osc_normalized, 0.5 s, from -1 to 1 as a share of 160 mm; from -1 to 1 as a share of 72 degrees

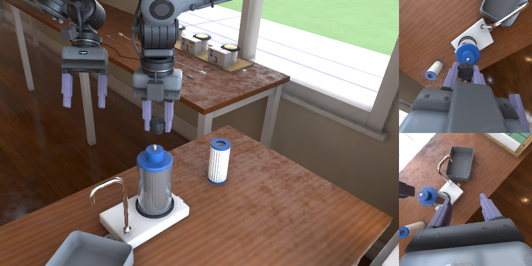R 340 -200 1087, 57 7 -82, 12 -99 0, 66. L 382 -25 1070, 1 1 -100, 1 -100 -1, 34. Base. Camera 1053 74 1470, -85 -1 -53, -5 100 6

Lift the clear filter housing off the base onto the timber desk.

[0.068, 0.700, -0.171, -0.003, 0.005, 0.263, -0.40, -0.123, 0.610, 0.104, 0.056, -0.101, -0.068, 0.97, 0.000, 0.000, 0.000]
